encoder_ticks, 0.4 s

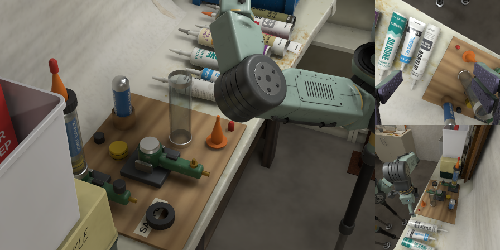R joints -28 112 53 111 -127 -112 -95, 508 -200 241, 0 0 -100, 7 100 0, 107. Torso joints 619. Base. Camera 700 813 877, -7 -74 -67, -100 9 0
1735,3320,2655,3314,608,771,970,107,619,0,0,2048

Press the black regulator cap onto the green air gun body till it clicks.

1688,3316,2753,3168,709,770,1330,49,619,0,0,2048
